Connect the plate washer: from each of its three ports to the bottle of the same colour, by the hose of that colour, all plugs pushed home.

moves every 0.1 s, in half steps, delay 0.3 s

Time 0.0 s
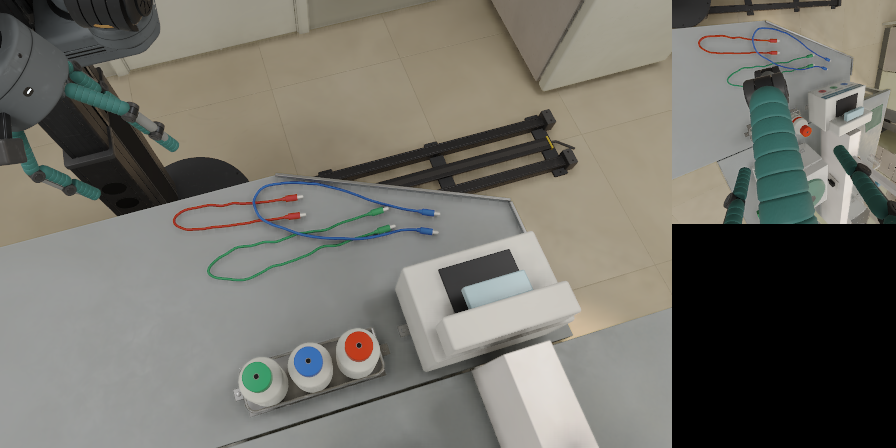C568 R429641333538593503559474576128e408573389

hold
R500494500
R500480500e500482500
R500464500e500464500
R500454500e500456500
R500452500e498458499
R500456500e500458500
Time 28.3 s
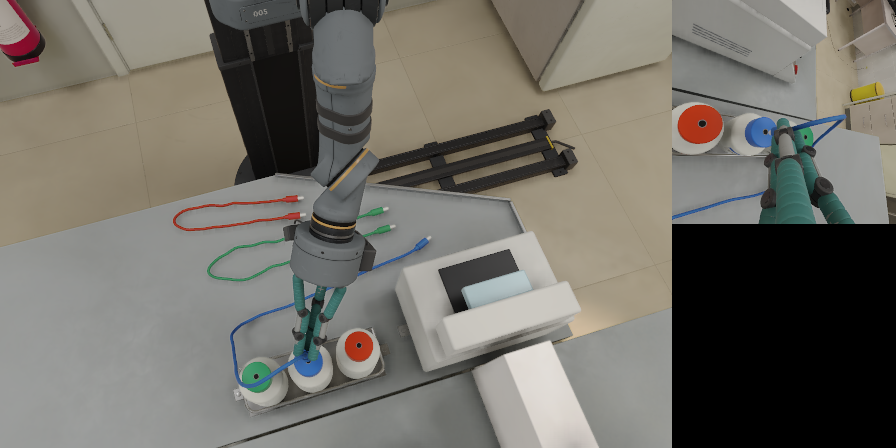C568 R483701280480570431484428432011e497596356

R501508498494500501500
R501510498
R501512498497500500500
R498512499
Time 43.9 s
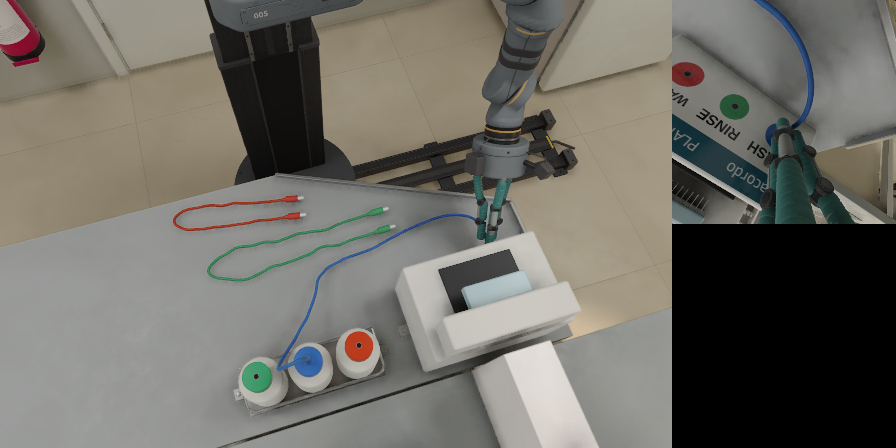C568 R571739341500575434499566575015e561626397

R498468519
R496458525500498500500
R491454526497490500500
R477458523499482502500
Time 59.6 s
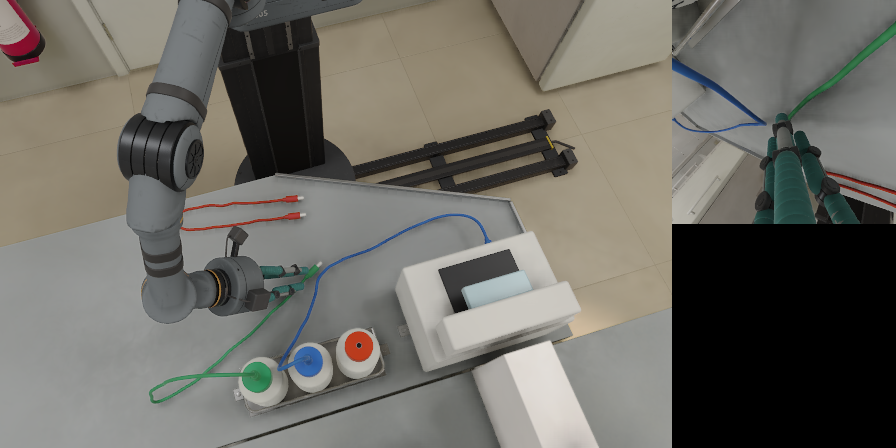C568 R475745322560574531438567459024e439643333

R506512502
hold
R506508502500500500496
R507508500
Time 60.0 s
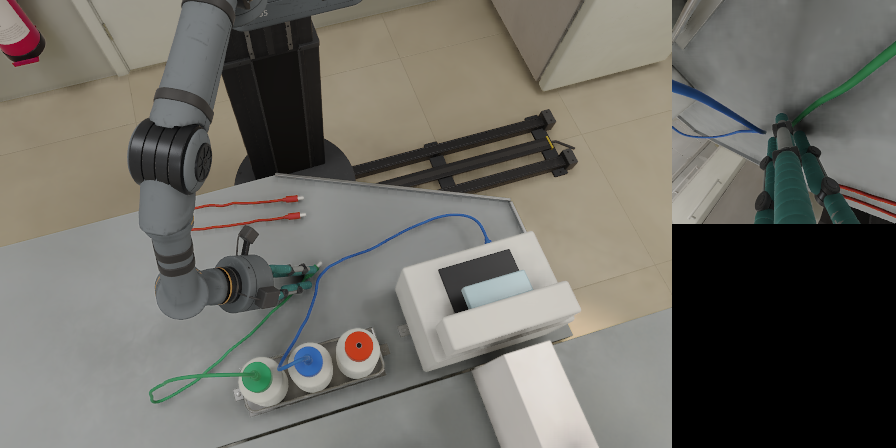C568 R478749324560574530438567460024e441646333

R507508500500500500477
hold
hold
hold
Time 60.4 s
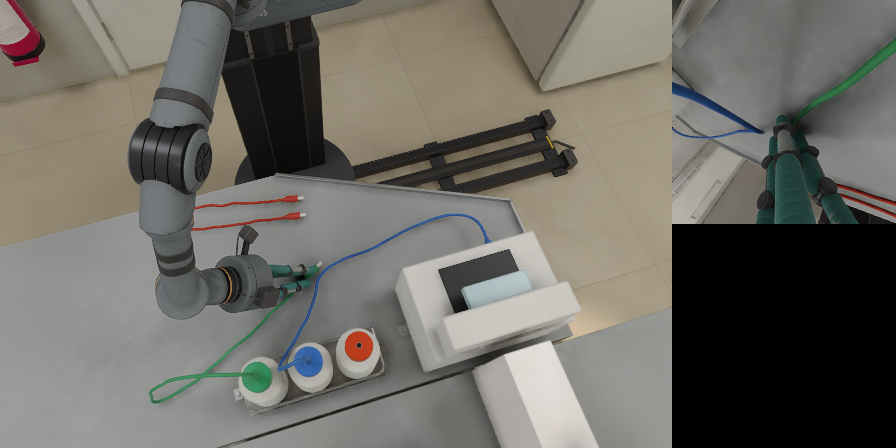C568 R478750324560574531437567460018e441646333

hold
hold
hold
hold
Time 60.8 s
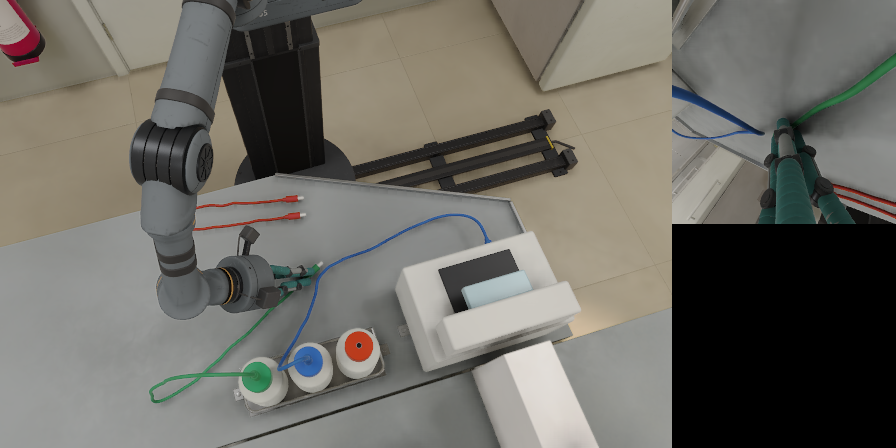C568 R478750324559574531437567460011e441646333

hold
hold
hold
hold
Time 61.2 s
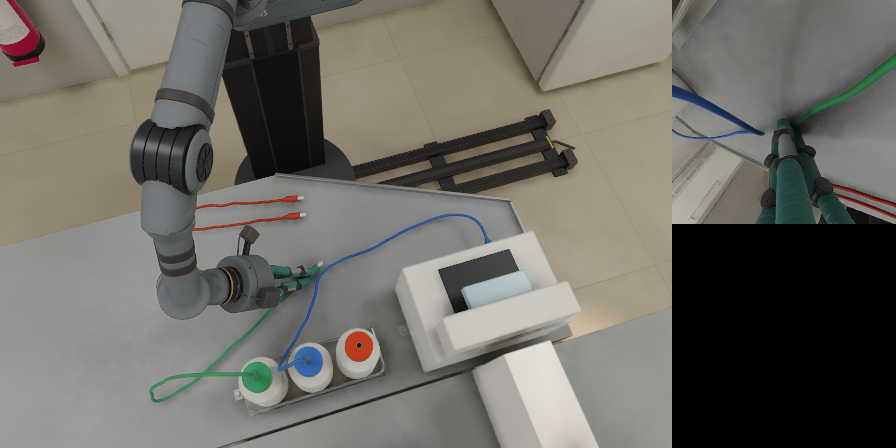C568 R478750324560574530437567460011e441646333

R504496498
R506488499
R508476503500506500500
R514468505500514500500
R528466509500524500500
R543468513501534498500
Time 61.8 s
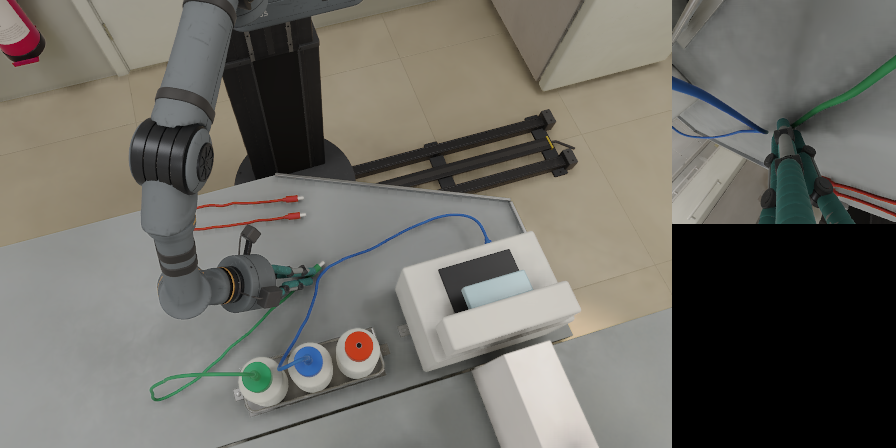C568 R479749324560574530437567460010e442645333

R558474516502544497500
R565480520504550498500
R567484524503552500500
R567486524503554500500
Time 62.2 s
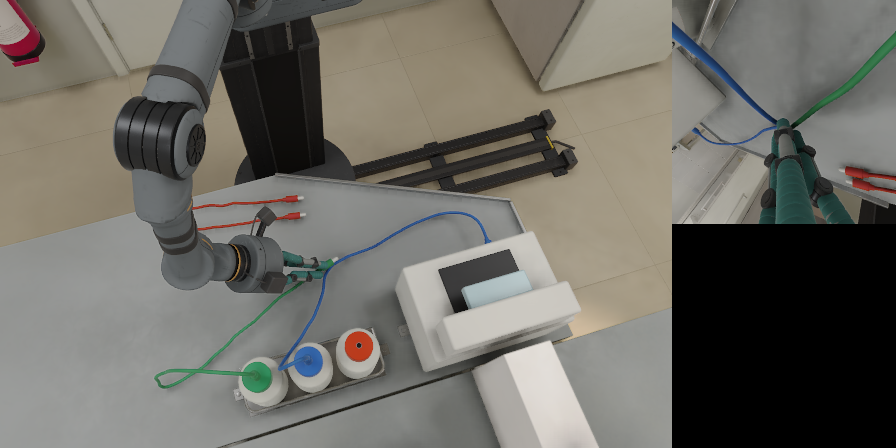C568 R486742326565574516430567474010e442632332

R570488523503554500500e553494523
R570490521501554498500
R570492523501556498500
R567494521503556500500
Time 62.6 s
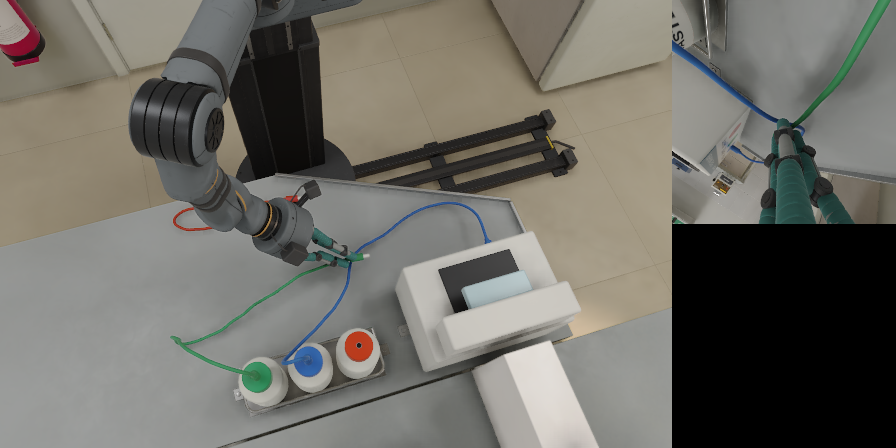C568 R501738330567574491426567505010e450625332

R565496520501556498500
R567500521500556500500
R567502521500556500500
R569502522500556500500
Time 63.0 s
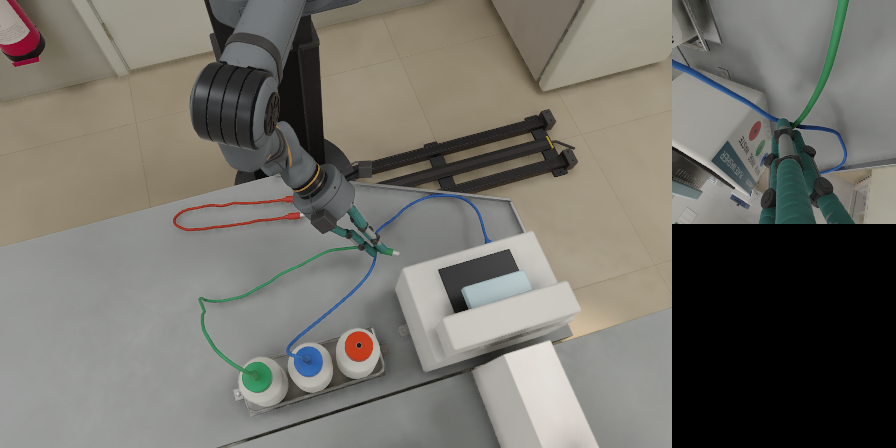C568 R516736335558574466435567535010e466626339

R567504524501556498500
R569504522498558499500
R570504521498556499500
R570504521498556499500
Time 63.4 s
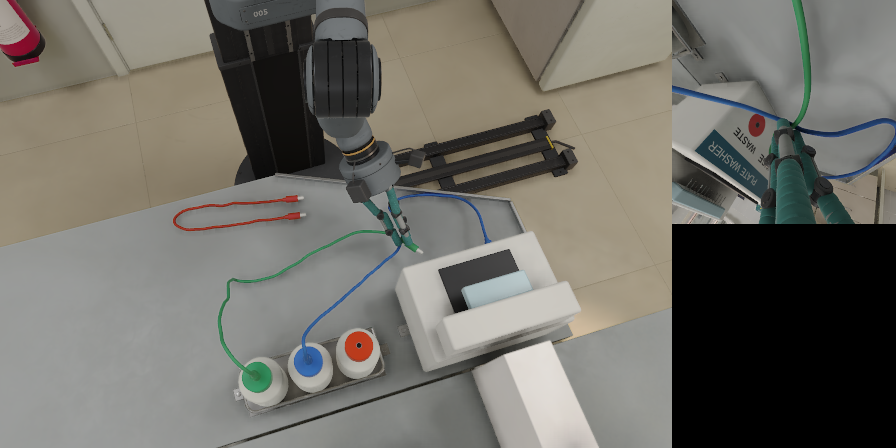C568 R530737340539575446454566559010e498629350

R565506514500548497500
R560508508501540496500
R548508496501526496500
R539506492502514497500
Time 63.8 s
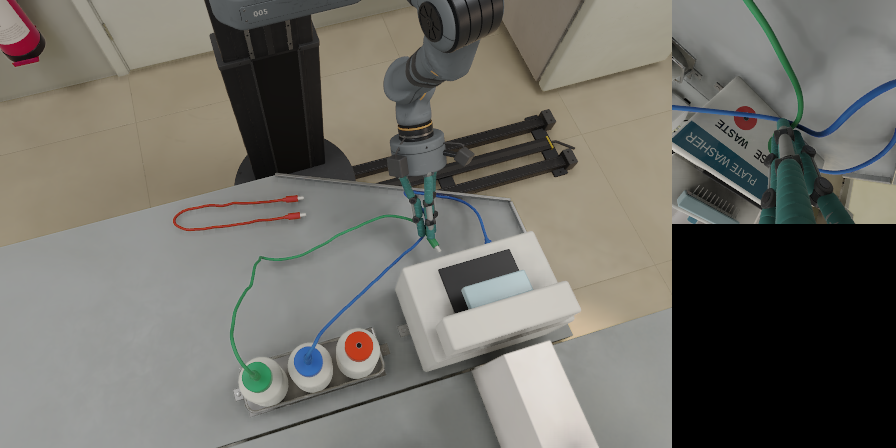C568 R543738344515574435481567572010e536626376

R524504485
R513502487500502497500
R506502492
hold
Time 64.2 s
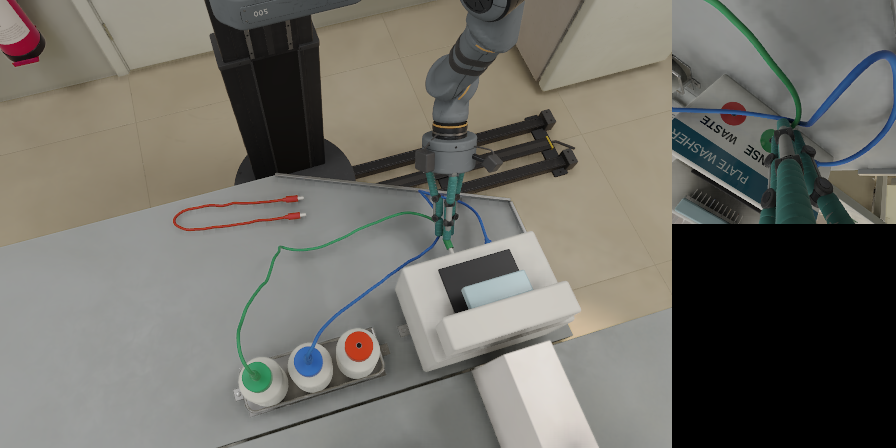C568 R551739343504574433494567574010e550626389

R503500500
hold
hold
hold
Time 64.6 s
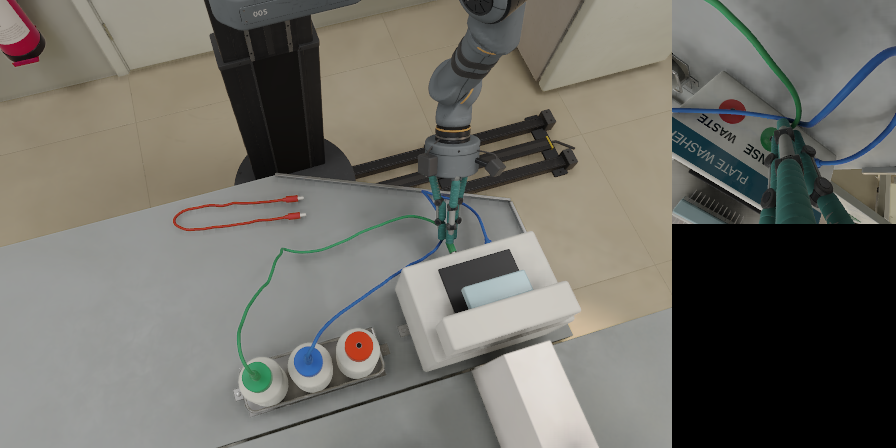C568 R551739341505574433495567574010e550626389

hold
R502500501
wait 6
R502500497503500500500
R505502494
R506502489504502501500
R506500489
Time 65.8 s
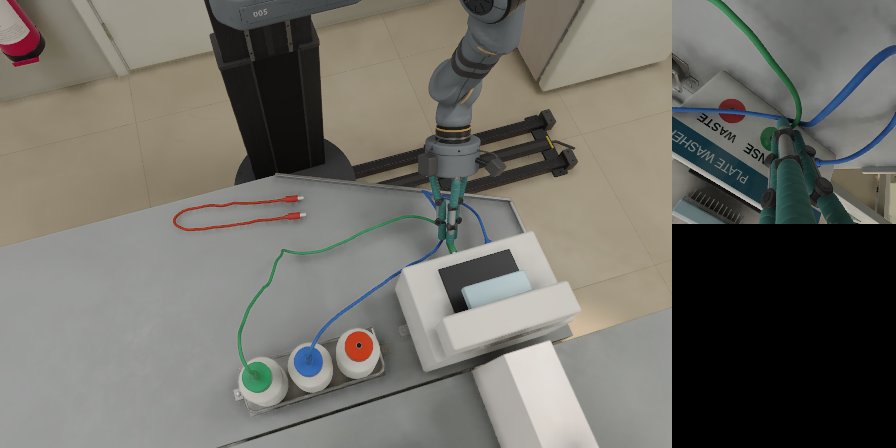C568 R551739341505574433495567574010e550626389

R506500489
R503500490
R503500490
R504500488
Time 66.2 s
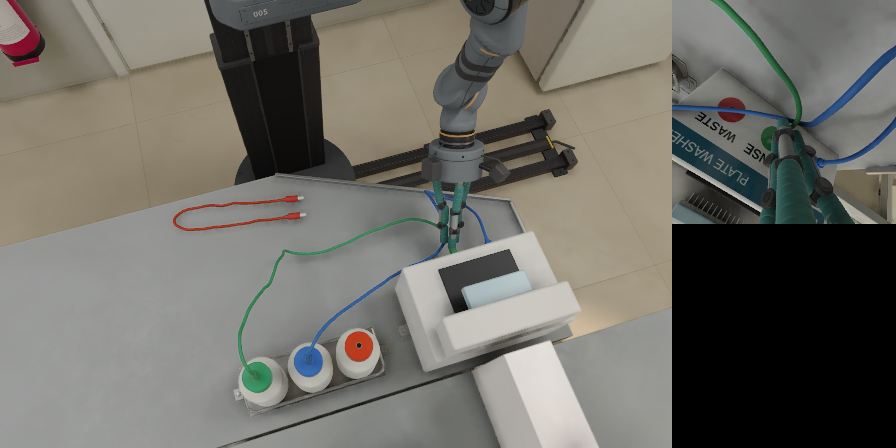C568 R552739339504575434495566575010e550625388

R505500484
R509500479498500499500
R509500474497500498500
R509498474494498498500
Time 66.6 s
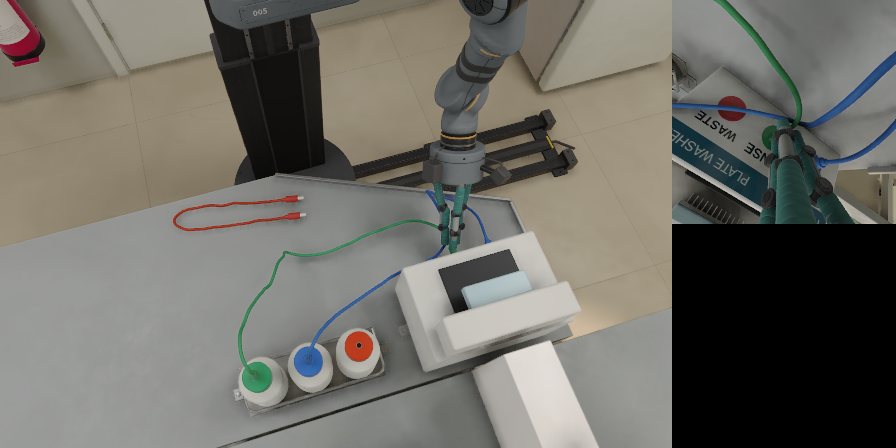C568 R553739338503576435495565576010e550625387

R501502498500500500500
hold
hold
hold
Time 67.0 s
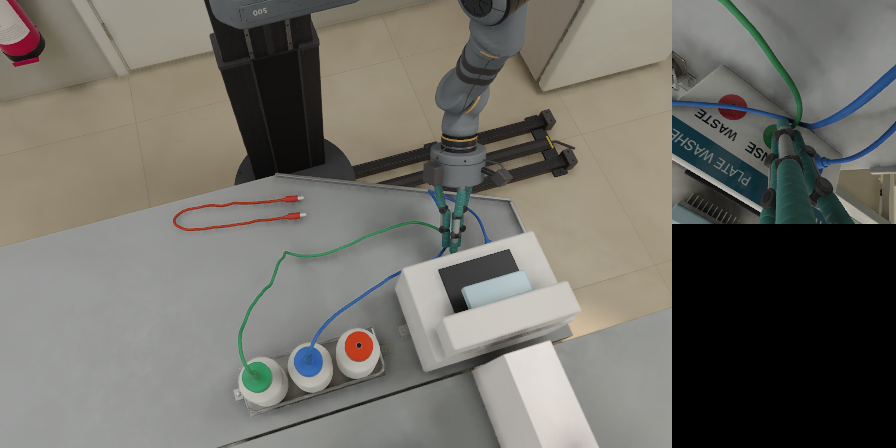C568 R553739337504576435495566575010e550625386

hold
hold
R506500482497498498500
R510498467495498496500
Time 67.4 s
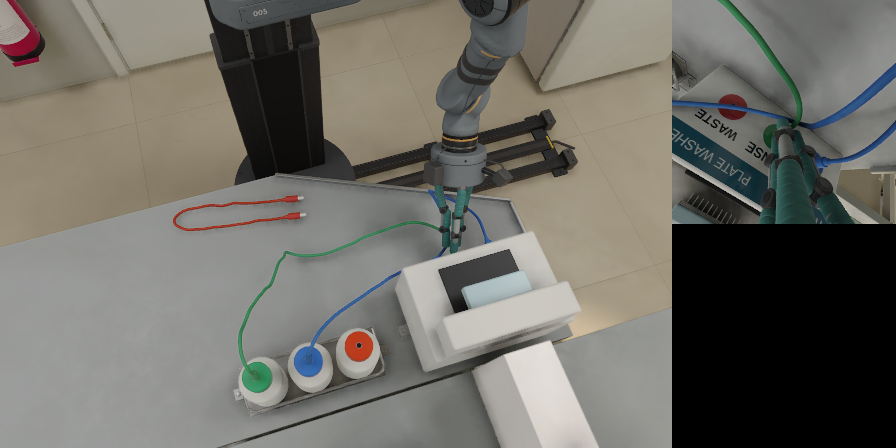C568 R553739337503576435495565576010e550625386

R514498455492498497500
R517498448
R519496449
R517496455
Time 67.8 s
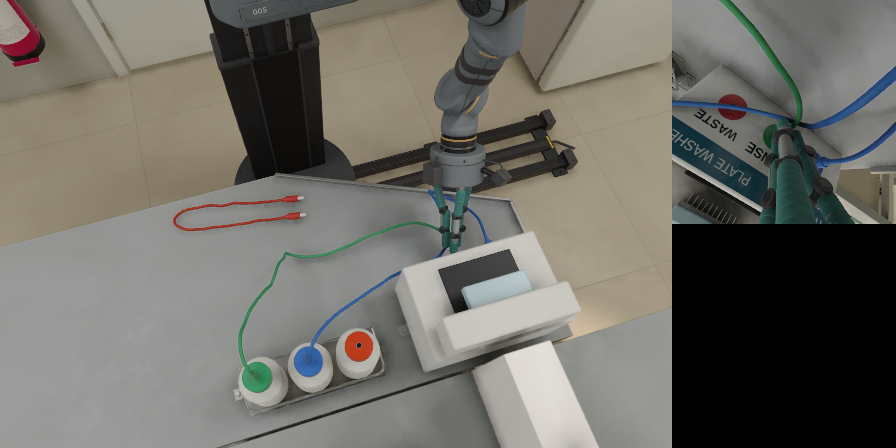C568 R553739337504576435495565576010e549625386

R509498479495500496500
R500500503498500499500
R497500508500500500500
hold
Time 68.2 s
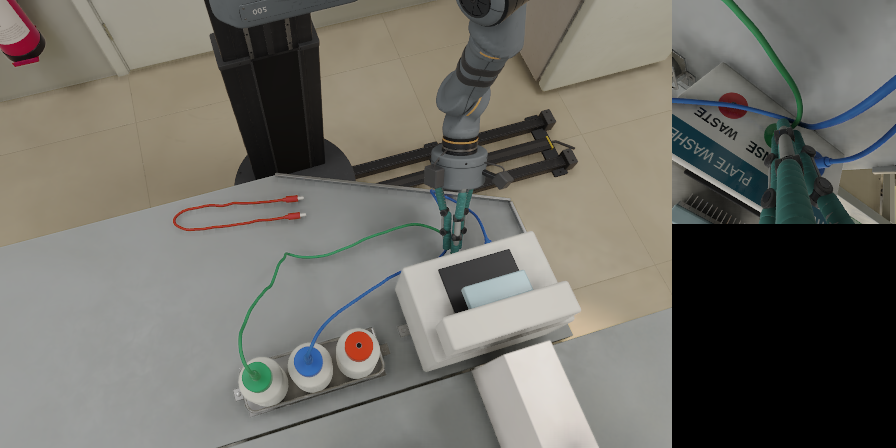C568 R553739336504576435495565576010e549625385

hold
R498500503500502500514
R500498500
R500498500500500500500
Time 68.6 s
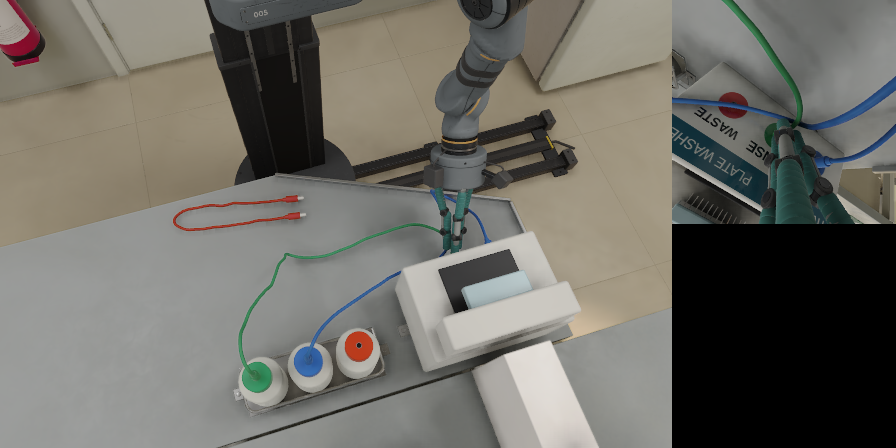C568 R553739336504575435495566575010e549624386

R502498501
R499494504
R500484510
R498470519
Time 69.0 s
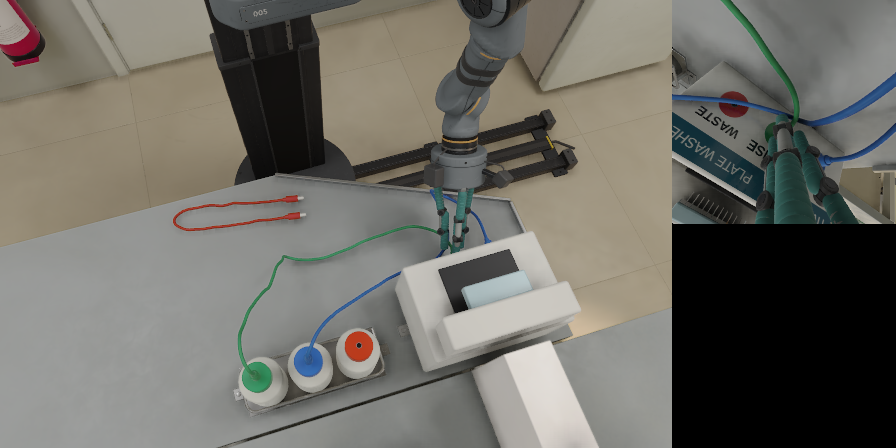C568 R553739336504575434495566575025e549624386

R495458526
R480454530500492500500
R464458528499484502500
R439470521499472502500
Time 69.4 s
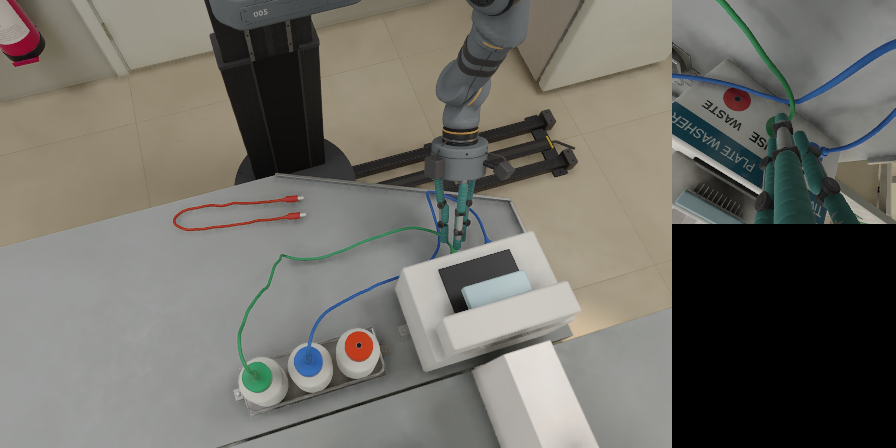C568 R553734339505575434495566575024e550621387

R419482517500460500500
R403496514501452498500e335520384
R396504514501448498500e275532383
R395506513501448498500e235532406
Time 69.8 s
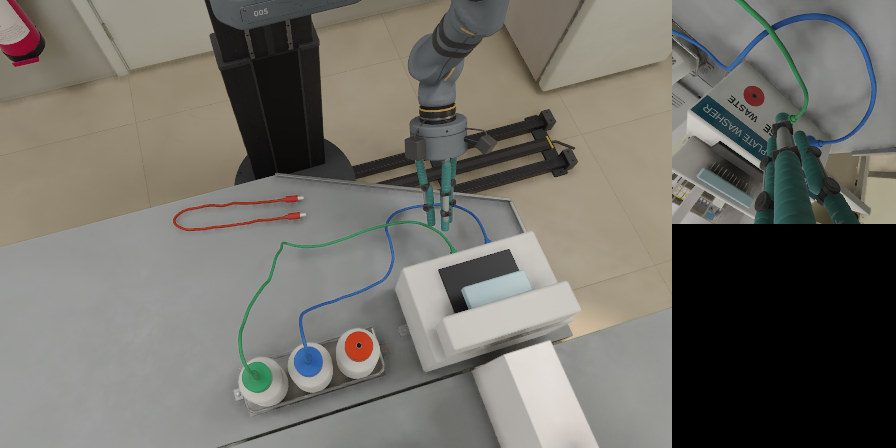C568 R543726345514575435482566573024e543613385

R395504513500446497500
R396510514500446497500
R396514511501444496500
R395518513500444497500
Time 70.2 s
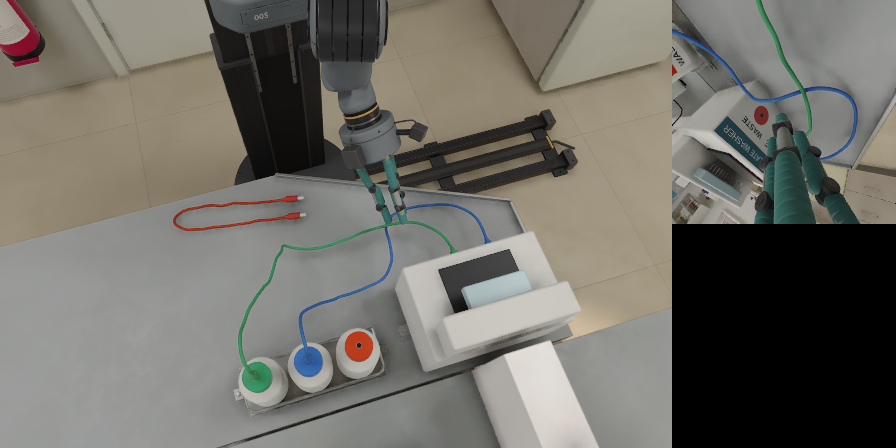C568 R522726348536575445457566562024e499618363

R391522518501444498500e348480535
R391524520501444498500
R386532521502444504500e399500491
R386536514502446501500e407514467
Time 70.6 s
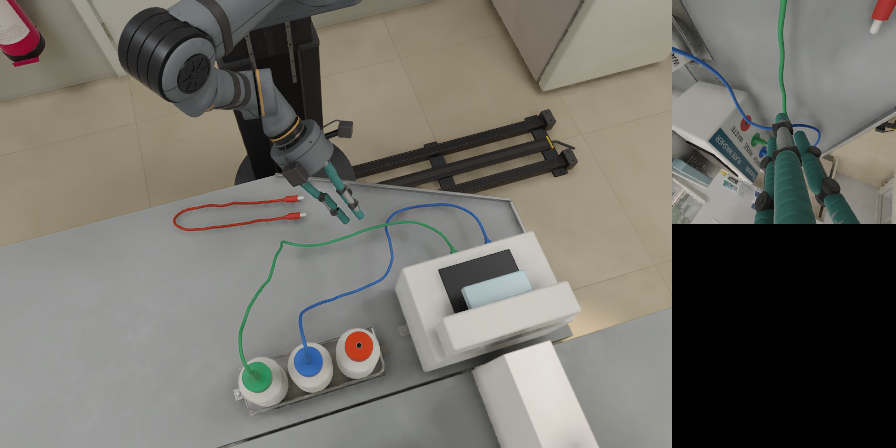C568 R500729350556574463438568540024e444623356

R389538511502446501500e417520457
R401534515500452503500e428522455
R418530515500458503500e450522467
R443524512502470501500
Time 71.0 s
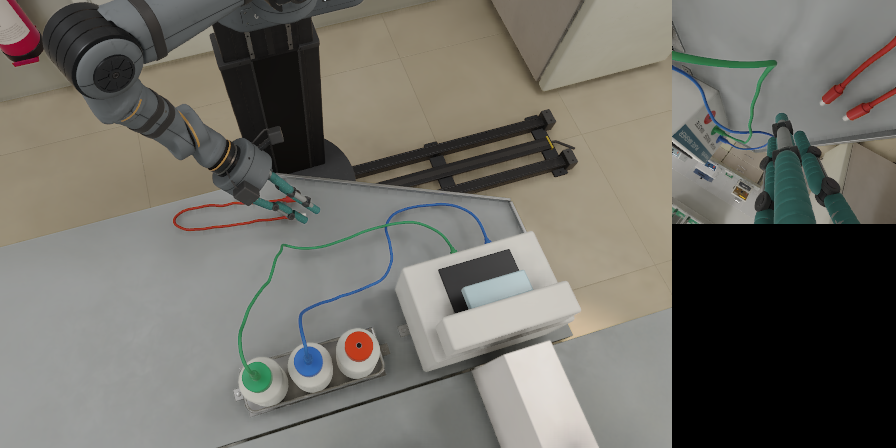C568 R477736354567574488427568512024e422623356

R466514505500482503500
R484506501
hold
hold
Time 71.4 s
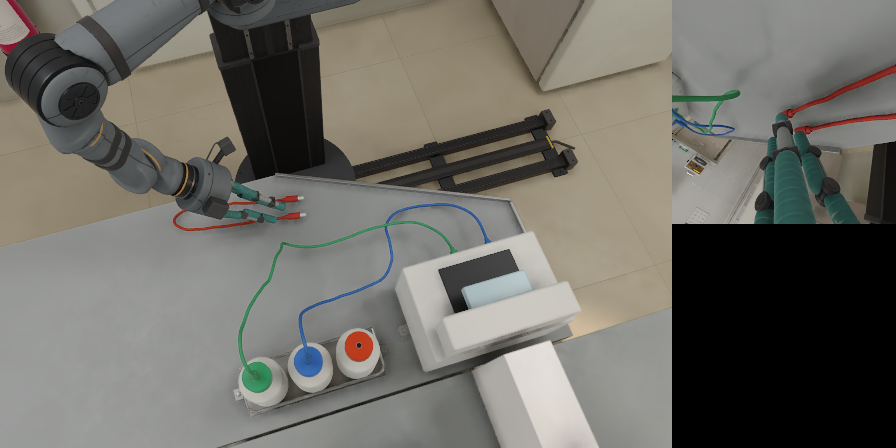C568 R461741357567574507427568492024e410627350

R500500500500500500500
hold
R501502498
R507508500
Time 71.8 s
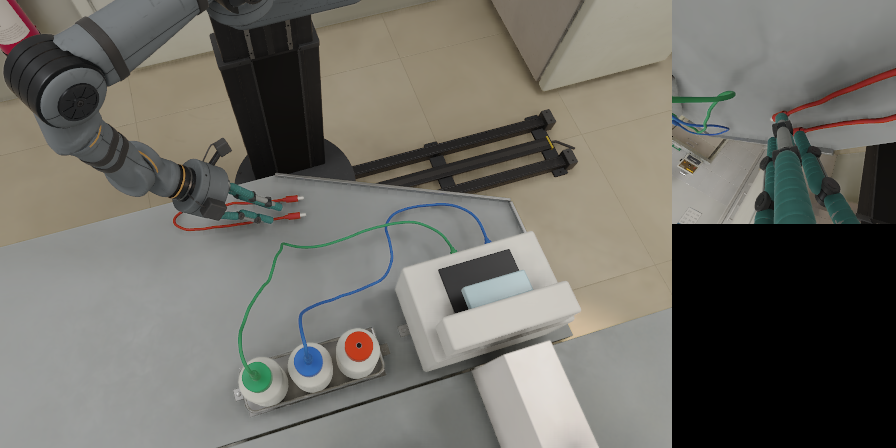C568 R460741357566574508426567491024e409627349

R516514502
R523522503
R526528502
R523528503
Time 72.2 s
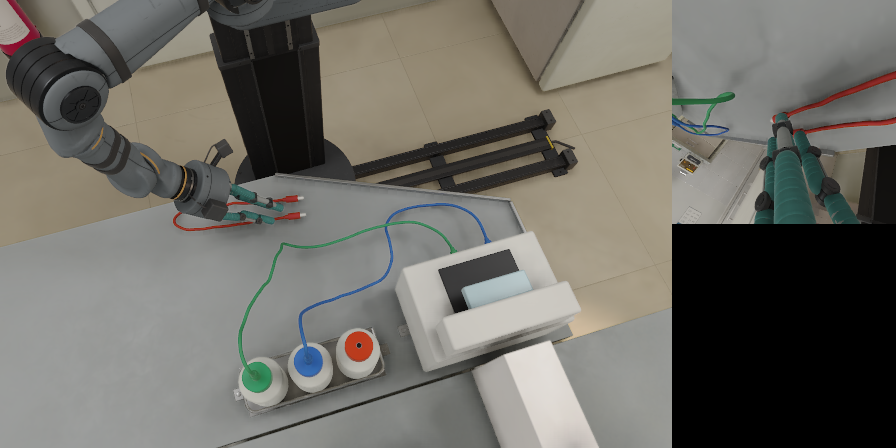C568 R461742357566574508426567491024e410628349

R519524502
R510518500
R504512501
R503508500
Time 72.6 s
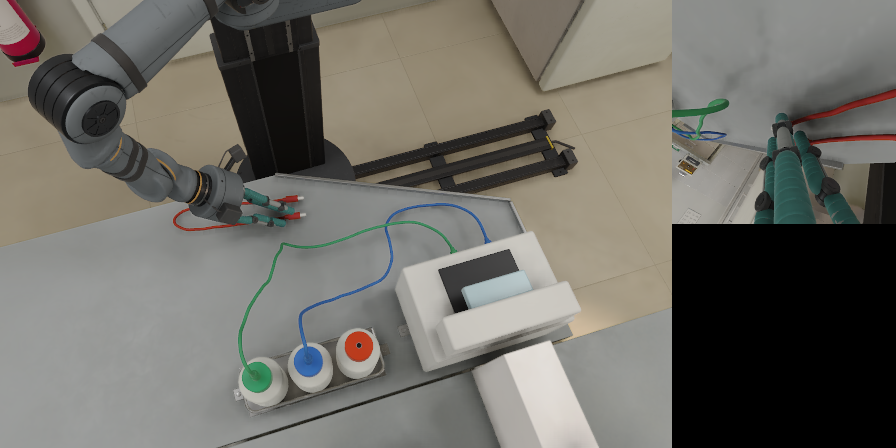C568 R466748358567574508426567491024e413634348

R503508500500502500496
hold
R503508500502500501500
hold
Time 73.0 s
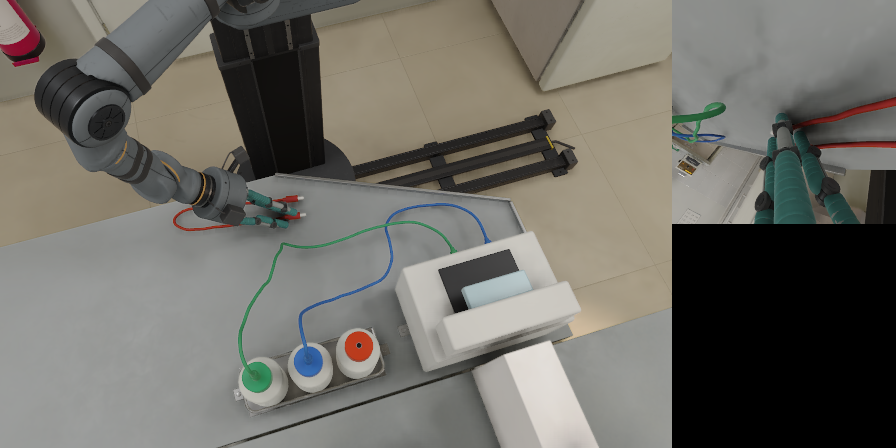C568 R467749358567574508427567491024e414636347

R504506498500500500479
hold
hold
hold
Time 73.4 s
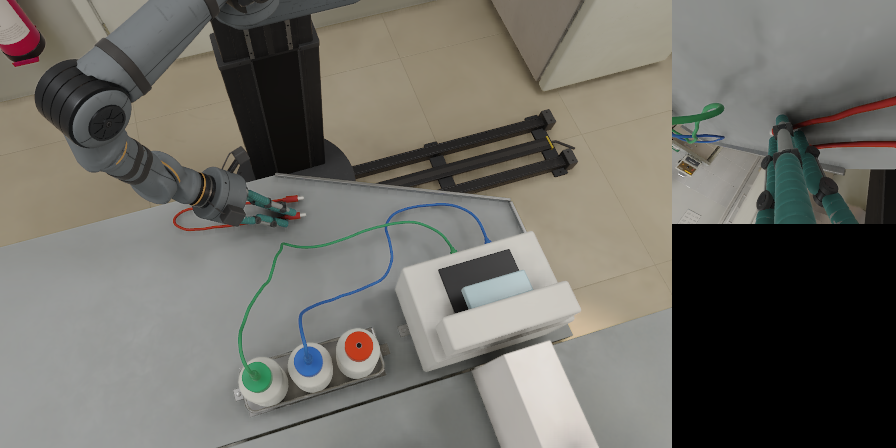C568 R467750358566574508426567491020e415636347

hold
hold
hold
hold
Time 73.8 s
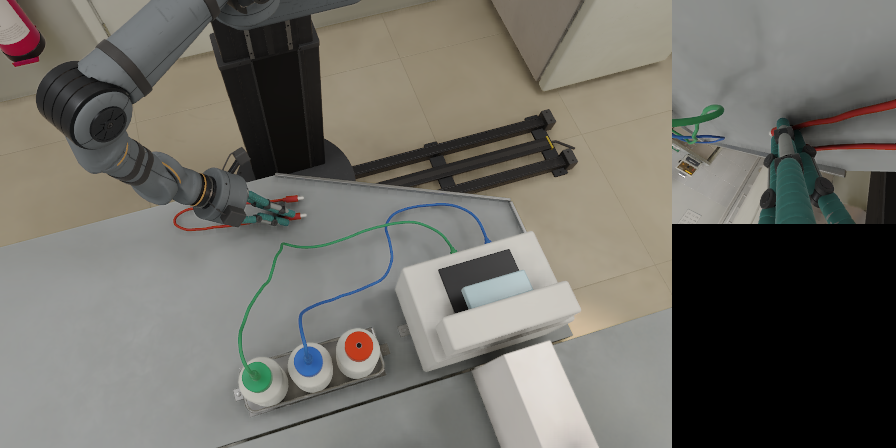C568 R467750358567574508426567491012e415637347

hold
hold
hold
hold
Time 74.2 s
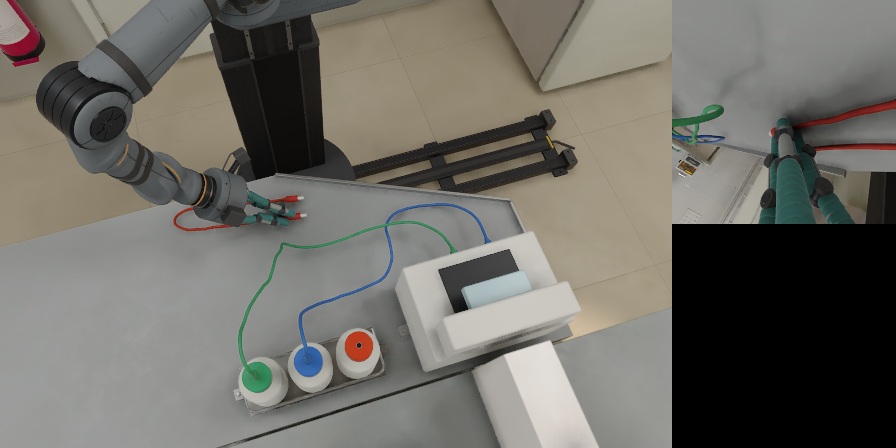C568 R467750358567574508426567491011e415637347

R502494501
R503484500499500502500
R505468496494500501500
R512454494488502499500
R523440490477502497500
R531430486468502499500
R539424482460502502500e532428560
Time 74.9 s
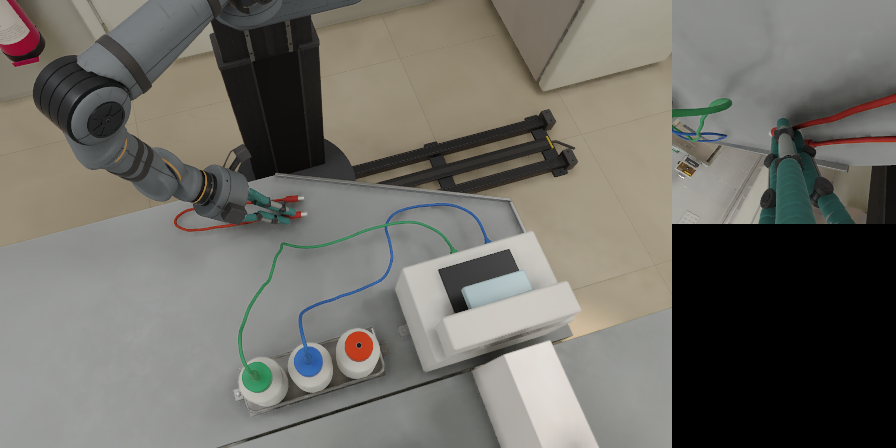C568 R468747357566575507426566490011e415633347

R545424477455502506500e551428569
R548424476453504512500e569426575
R546426472457504517500
R544428468459504521500
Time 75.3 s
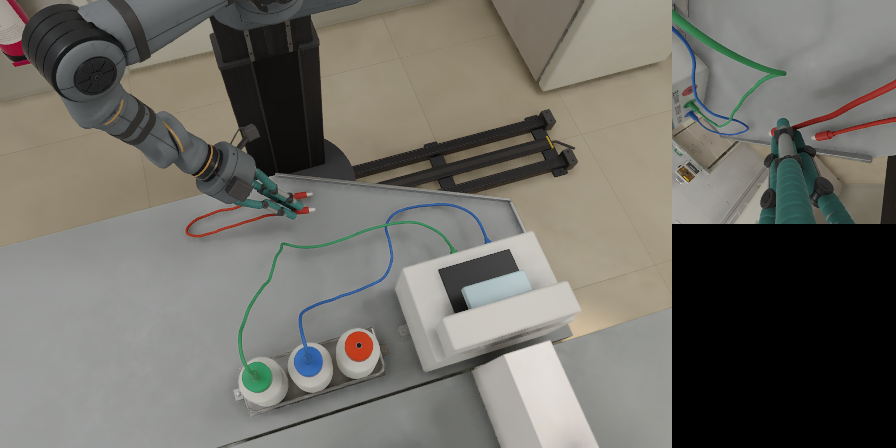C568 R474732354565575489425562477011e419619356

R544430466461504525500
R544432463463504529500
R542434459465504533500
R540440455469504537500
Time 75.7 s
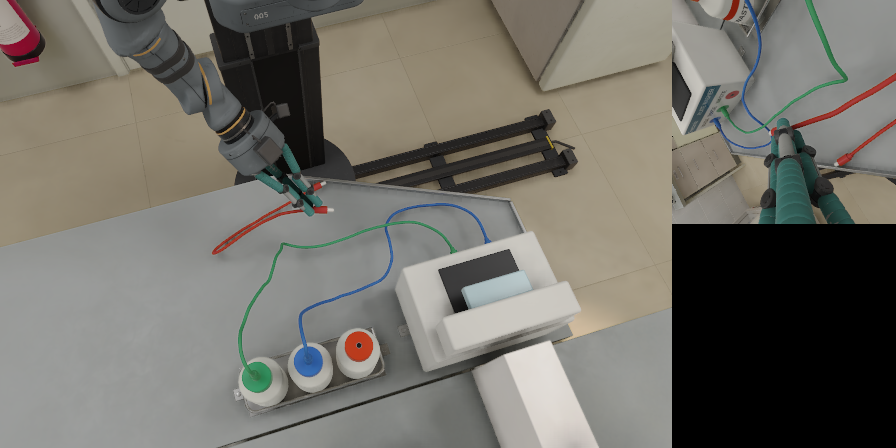C568 R484716348554575462417541462011e438602371

R537444448474504541500
R538448441477504543500
R537452435480506545500
R533460430486508547500e627486561
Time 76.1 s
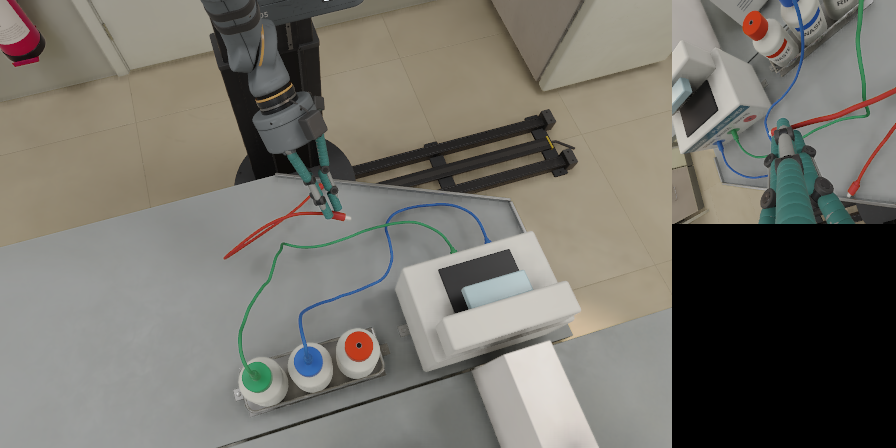C568 R493702339535574442410509458011e467588381

R531470426494508548500
R531480430498506546500
R527492428502506544500
R518502423508506542500
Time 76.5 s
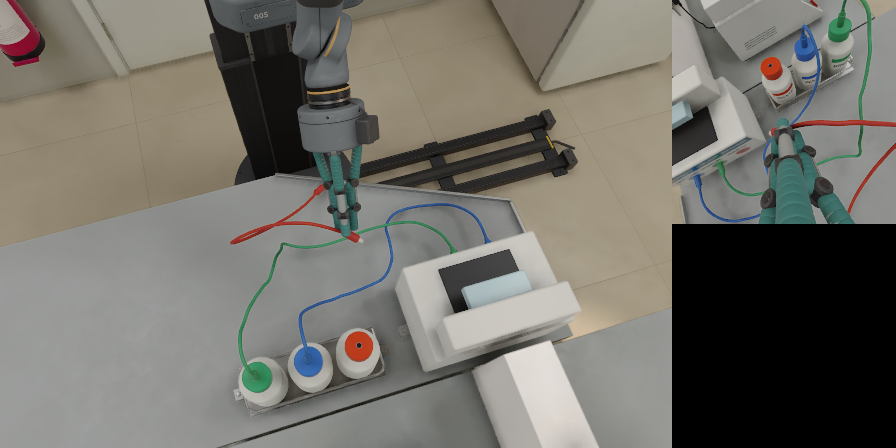C568 R499692326508572431412473461011e495581392

R514508423511506541500
R508514423514504541500
R503520427520506540500
R502528431522506537500
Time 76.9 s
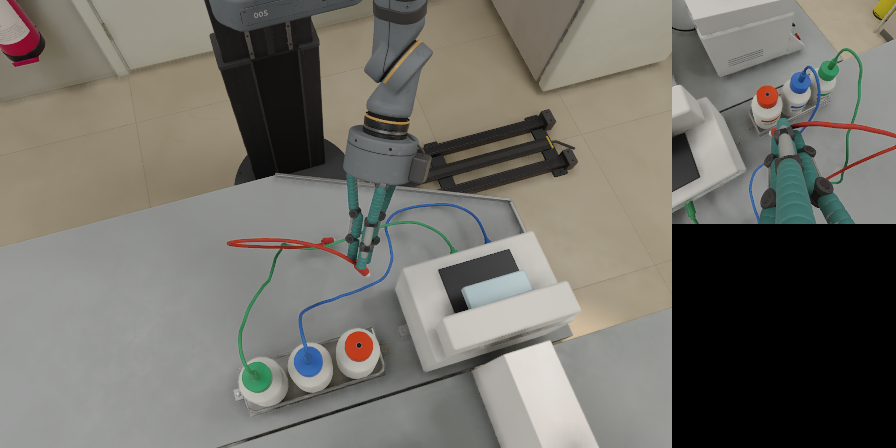C568 R504689310481572433424446464011e513583387

R503534440520504530500
R505536451516502522500
R504532465512500514500
R504526478505498506500
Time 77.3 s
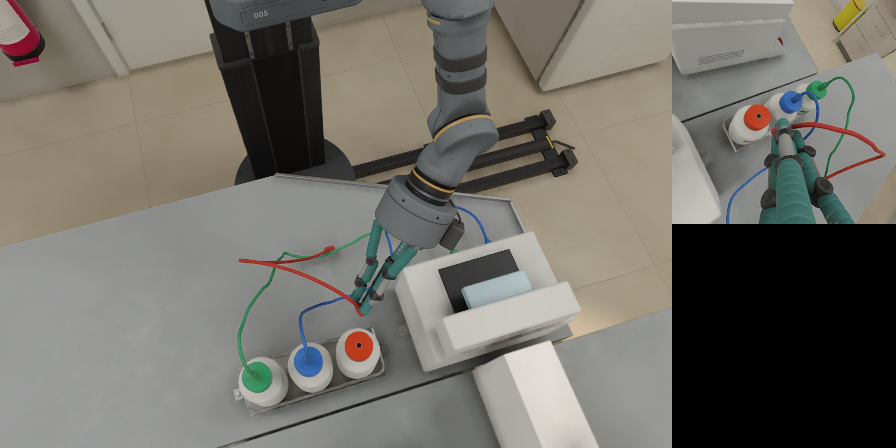C568 R505693294456571444441431459011e523593368

R503516487500498503500
R504510495
R503504500
R501500498
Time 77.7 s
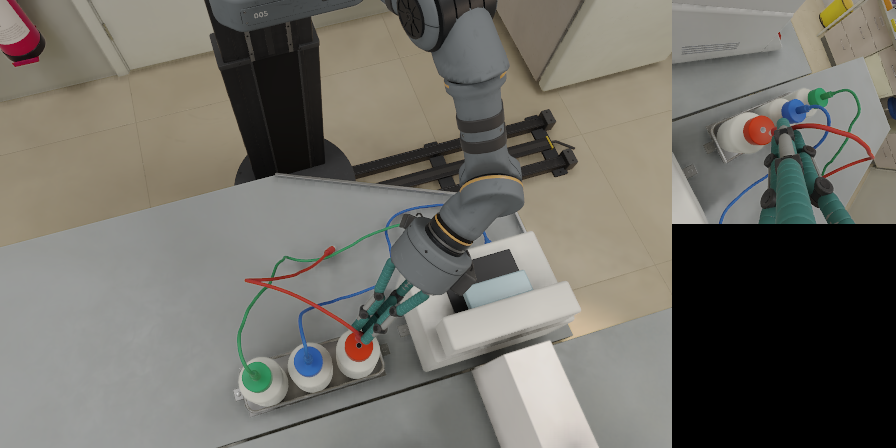C568 R506700286447570452449428453011e526607358

hold
hold
hold
hold
